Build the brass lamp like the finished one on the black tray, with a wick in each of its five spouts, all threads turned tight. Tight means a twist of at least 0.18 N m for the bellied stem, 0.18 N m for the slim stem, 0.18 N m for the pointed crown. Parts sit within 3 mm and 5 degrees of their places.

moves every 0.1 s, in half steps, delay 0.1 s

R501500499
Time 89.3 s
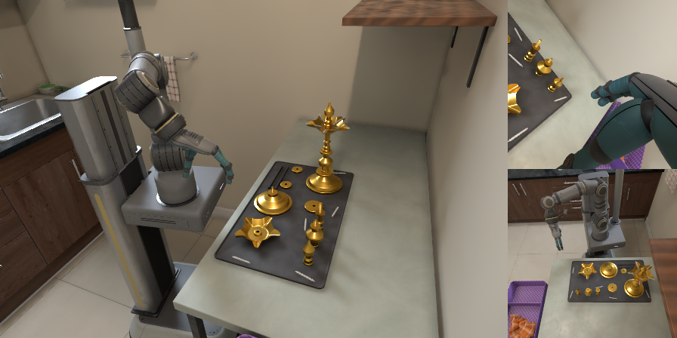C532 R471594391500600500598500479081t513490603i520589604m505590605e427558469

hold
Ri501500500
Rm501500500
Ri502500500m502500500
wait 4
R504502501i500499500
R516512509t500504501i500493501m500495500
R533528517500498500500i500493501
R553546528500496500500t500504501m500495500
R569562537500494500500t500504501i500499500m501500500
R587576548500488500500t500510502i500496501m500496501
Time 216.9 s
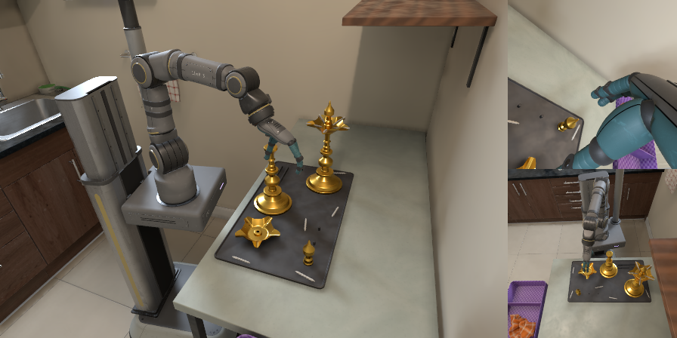C532 R513606416498600500582502443081t513490603i520589604m505590606e426558474

R474616473499402499500
R466618484501402499500
R453618492501402499500
R445614495501404499500
R443604496500412497500
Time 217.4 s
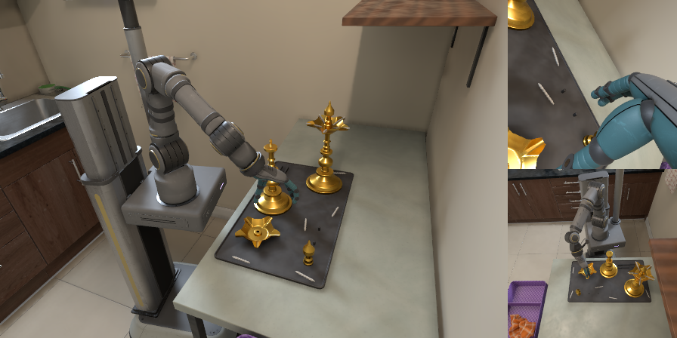C532 R505633411499600500599501516081t513490603i520589604m505590606e434559460

R449594496500426500500
R463580498500444500500
R476562499500460500500
R489538500500476500500
hold
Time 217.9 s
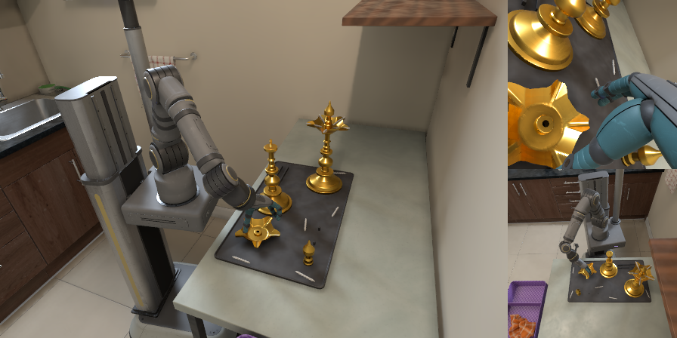C532 R497649411500600500584500554081t513490603i520589604m505590606e440562450

hold
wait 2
Rt500498499i500502499
Rt500493497i499509496m500505497
Rt500486493i499516491m499512493
Rt499483489i498518488m499517489
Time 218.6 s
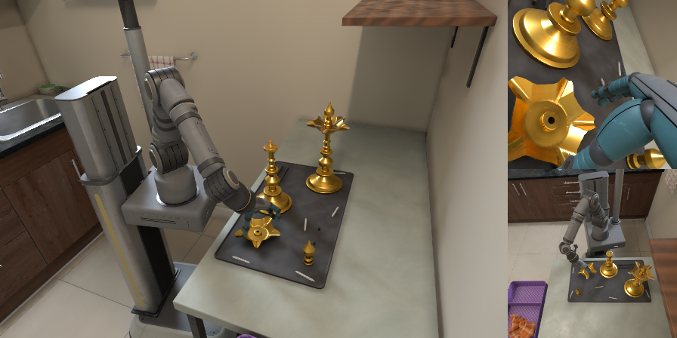C532 R497650411499600500584500555081t513486602i519593603m505592604e441562449

Rt500485488i499514488m499516488
Rt499492492i499509491m499511491
Rt500496495i500505494
hold
Rt501500500i500498501m500499501
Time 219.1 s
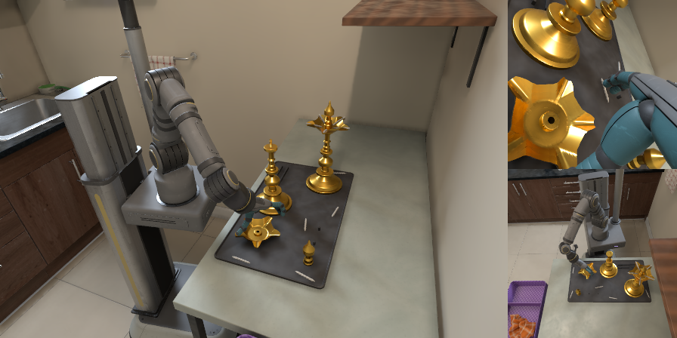C532 R497650411499600500584500555081t512470590i518609591m504610591e441562449

R501510499t500506506i500492506m500493506e497502492
R503524500t500511509i500487509m500488509
R503538500t500511509i500489509m500488509
R503544500t500508505i500491506
R503544500m500495503
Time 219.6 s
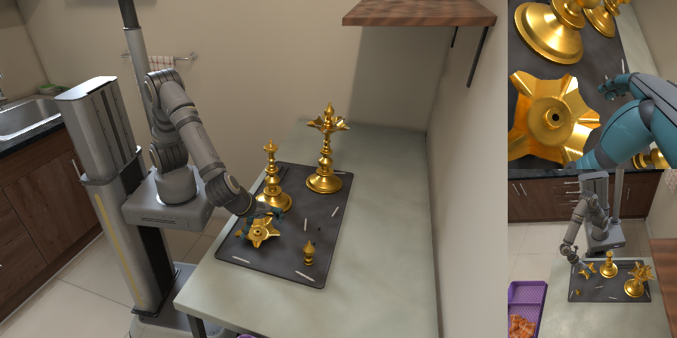C532 R497655411499600500584500555081t513480598i518598600m504598601e441563447

R503542500t500504502m500496502
R503532500t500501500i500495502
Rt500493495i500501500m500499500
R500506500t500498499i500500501m500500501
Rt500505502i500498501m500498501
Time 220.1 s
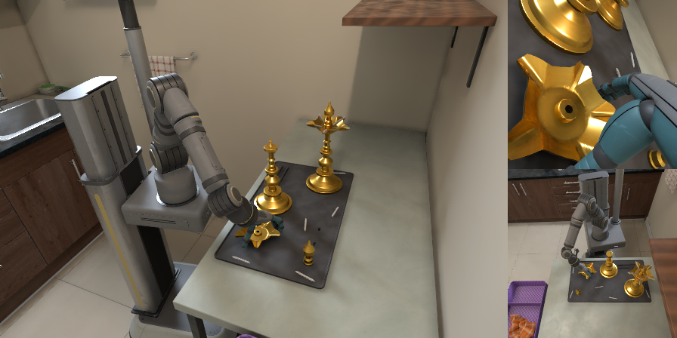C532 R498661411499600500584500555081t513479597i518595601m504595602e443565444

Rt500519506i500488503m500493501
Rt500501500i500500499m500500499
Rt500499500i500500501m500498501
Rt500496500i500506498m500499502
Rt500501501i500504498
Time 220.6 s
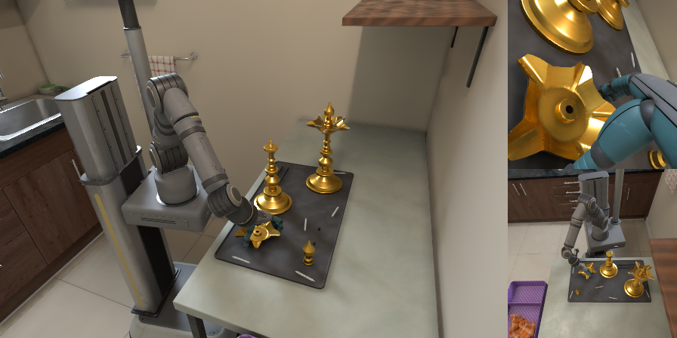C532 R498661411499600500584500555081t513485601i518593603m504591604e443565444

Rt500504502i500502498m500496501
Rt500505502i500502498m500496500
Ri500502498m500496500
Rt500503501i500502498m500494500
Rt500502501i500502498m500494500
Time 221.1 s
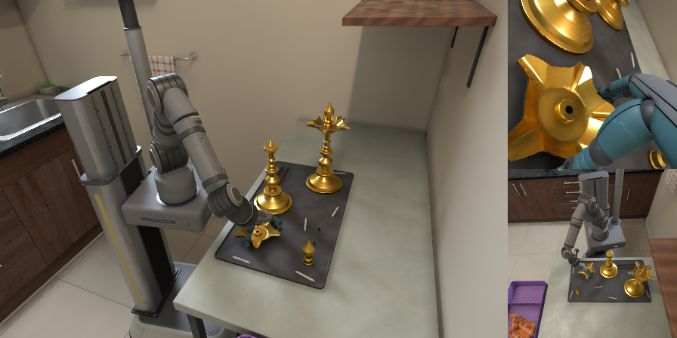C532 R498661411499600500584500555081t513490603i517593603m504586605e443565444

Rt500502501m500494501
Rt500504501m500494500
Rt500507500m500494500
Rt500506500m500495500
Rt500503500m499500500
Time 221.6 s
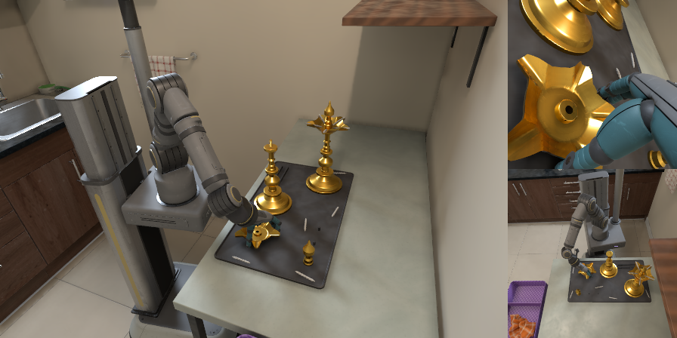C532 R498661411499600500584500555076t513497604i517592603m504577605e443565444

Rt500512502i500487504m500496500
Rt501526501i500479505m500491499
Rt502537499i500473505m500487499
Rt502538498i500478504
hold
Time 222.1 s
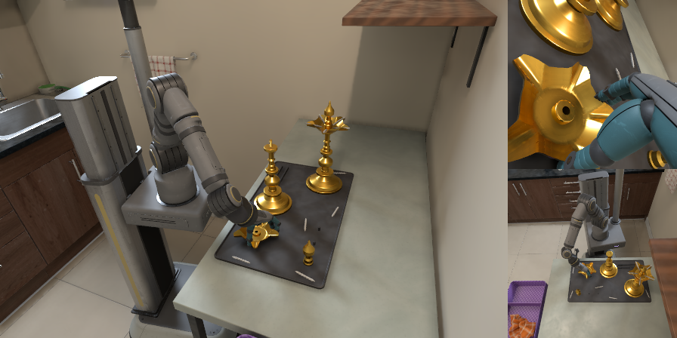C532 R498661411500600500584500555069t512498605i517585605m504573605e443565444

R500498500i501481503
R500490500
R500480500
R503468500
R503458500
R500450500500502500500
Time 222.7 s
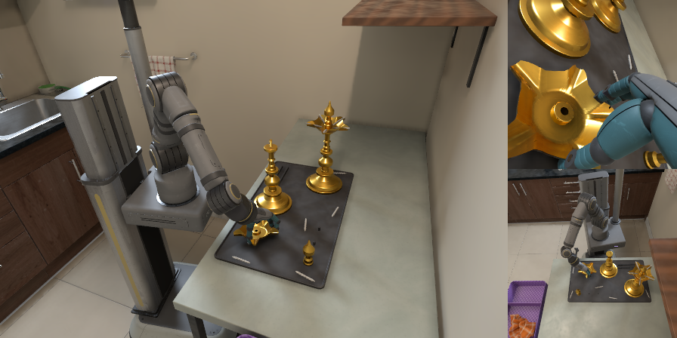C532 R498657411499600500583500555067t512500605i516584606m504575606e442564446

R496440502503502500500
R493428504504504501500
R492412509506504503500
R491396513509506503500t503535497i501484502m499489498
R491382519511506505500
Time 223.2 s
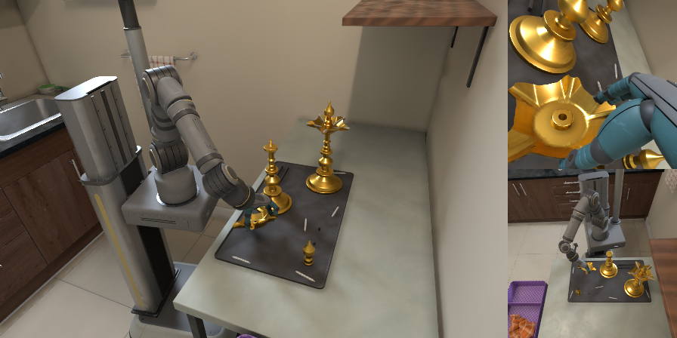C532 R497645411499600502585500553066t512501605i516583606m504574606e438561451

R495370526514508505500
R504364534514510505500
R513364542516512504500
R523368552517514505500
R530376561519516504500
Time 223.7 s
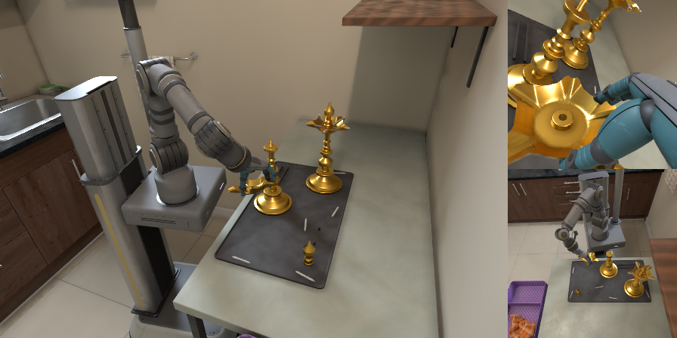C532 R497616419496599512588498547066t512501605i516584606m504574605e432558462

R538386571519516504500
R544404579519516504500
R544430585517516502500
R540466584516516501500
R531498575513514501500
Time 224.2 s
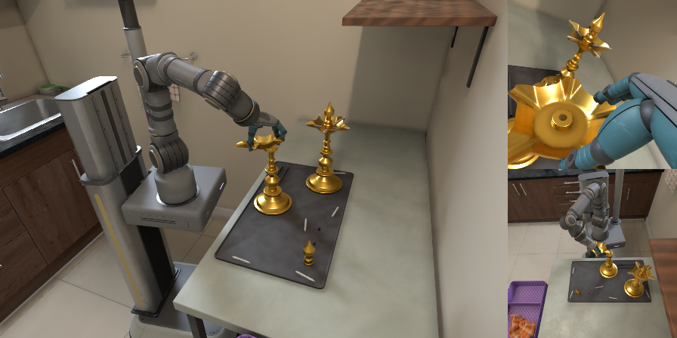C532 R505595435496597524593495536066t512501605i516584606m504574605e429558468

R519522556510510501500
R513532536507508501500t504535497i501485503
R506524517
hold
hold
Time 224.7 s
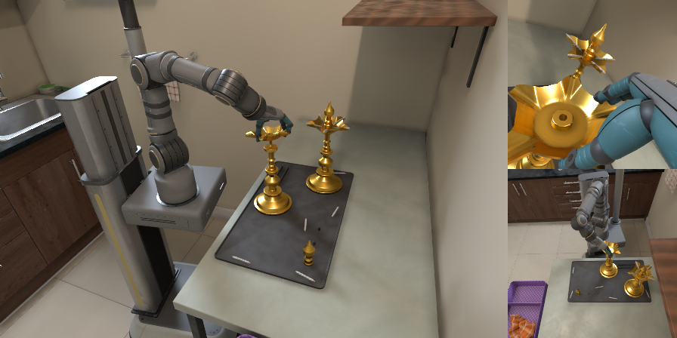C532 R508599445497595530595494529065t512501605i516584606m504574605e426558471

hold
R501500499509498503500
R504500496516498507500
R505502494524498509500
R507502493526498510500
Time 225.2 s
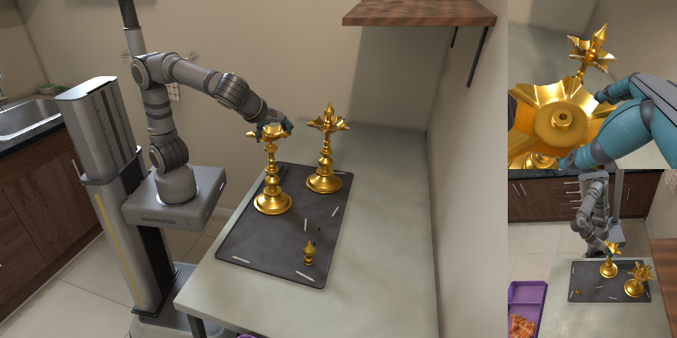C532 R508599445494593536595495530065t512501605i516584606m504575605e428558469

R505504494526498510500
R505502494524498509500i502486502
hold
R503498497510500504500
R501498499504500501500
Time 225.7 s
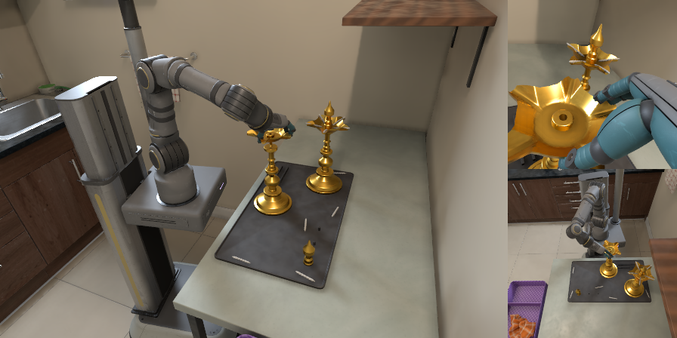C532 R509600444488586549595496530066t512501605i517584606m504575605e433558464

hold
hold
hold
R501502499503500500500
R501506499504500501500i502487502m499489499
R501510499
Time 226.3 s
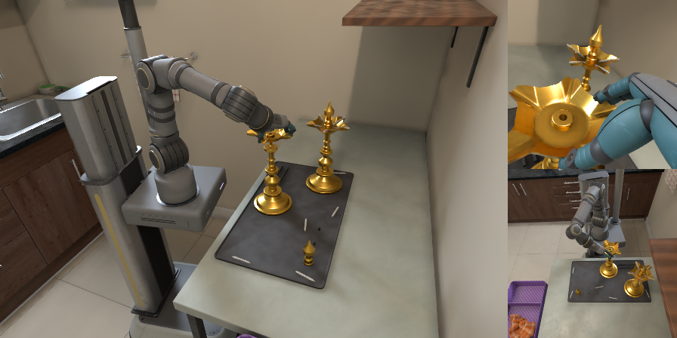C532 R509600444488585551595495530066t512501605i517584606m504575605e433558463

R500512497
R499512499
R499510499
R501510499
R501510499
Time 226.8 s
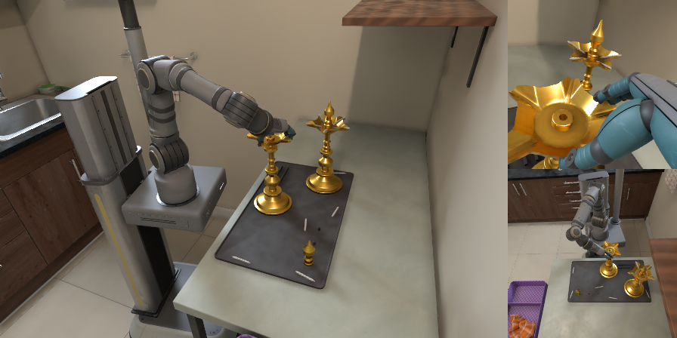C532 R509603444488585551595496530066t512501605i517584606m504575605e433558463

R501512499
R500512500
R500510500
R501510499
R501510499
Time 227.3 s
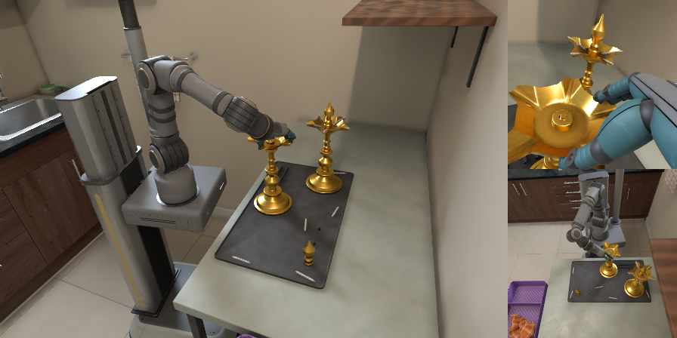C532 R509605444488585551595496530066t512501605i517584606m504575605e434558463

R501510499t504535497i501488502
hold
hold
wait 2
R500500500t502518501i501494502m499494500
Rt499500500i500501500m500499500
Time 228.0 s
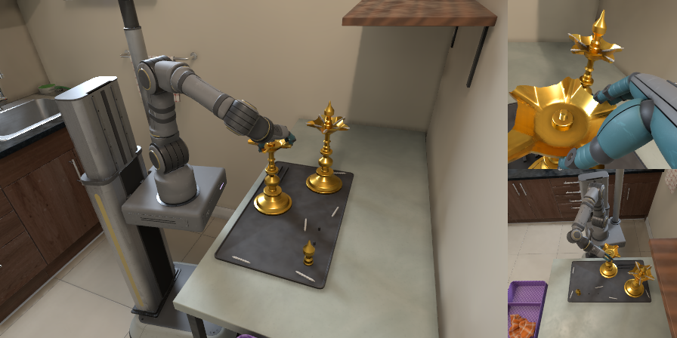C532 R509607444488585551595496530066t513501605i517585606m503575605e434558462

Rt500499500m500501500
Rt500499500i500502499m500502500
Rt500499500i500502499m500502500
Ri500503499m500502500
R500500497t501492498i501514494m500513500
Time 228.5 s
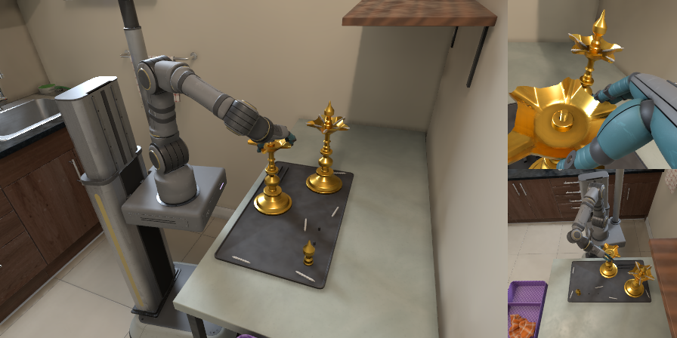C532 R509607444488585551595496530072t512497605i516586605m503578605e434558462

Rt500483493i502519488m500520496
Rt501483493i501515491m500520494
Rt500490495i501505495m500510495
Ri500499501
Ri500496503
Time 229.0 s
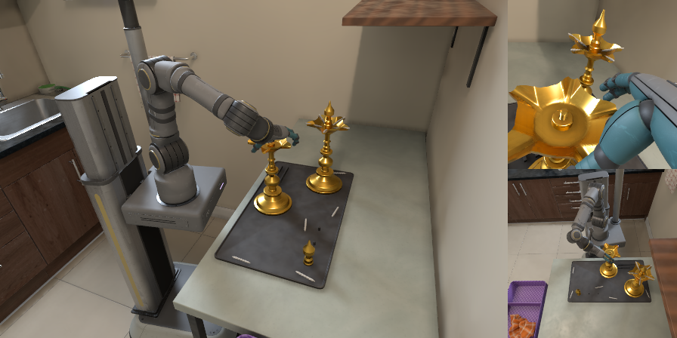C532 R509607444488585551595496530081t513481599i518602596m503598600e434558462

Ri500496503
hold
Ri500498501
hold
R501498499
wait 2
R500498500
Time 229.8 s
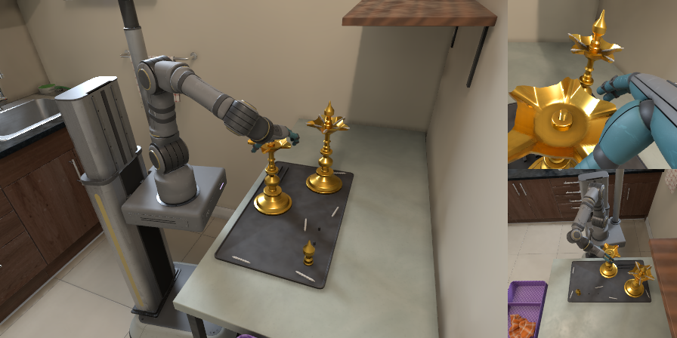C532 R509607444488585551595496530081t513481599i518597599m503598600e434558462

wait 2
R501492499
R501478499
R501460499
R500446500
R500448500
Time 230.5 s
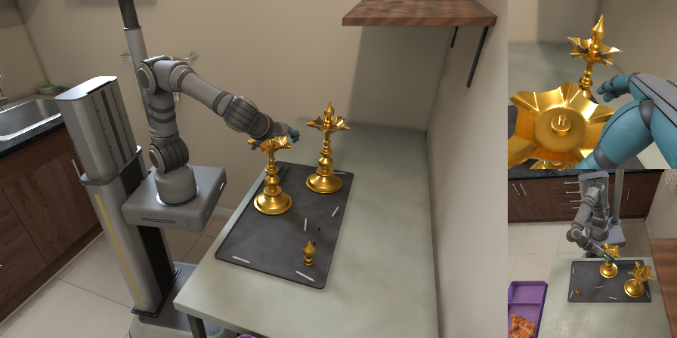C532 R509604444488585551595496530081t513481599i518597599m503598600e434558463

R500466500
hold
hold
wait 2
Rt500501501i501499501m500499501
Rt500503503i501496503m501497502
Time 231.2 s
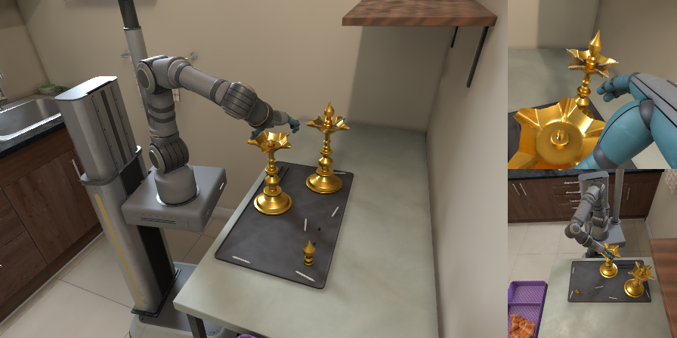C532 R509597444488585551595496530081t513481599i518597600m503598601e433558463

Rt501506504i502494504m501495503
Rt500507504i502493504m502493504
hold
Rm501496502
Rt500502501
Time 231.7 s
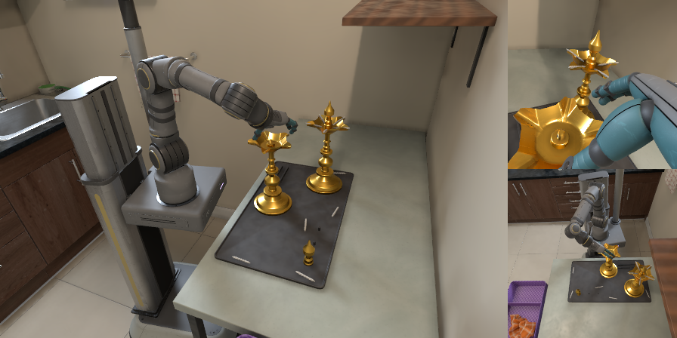C532 R509597444488585551595496530081t513488603i520590604m505591605e433558463

hold
R503498497499500499500t500508502i500497501m500497500
R515498487493502499500t500512501i500492501m500492500
R529498472484502496500t500513501i500488501m500488500
R546500450474504495500t500510500i500488500m500488500
R559504432466506493500t500507500i500489500m500488500
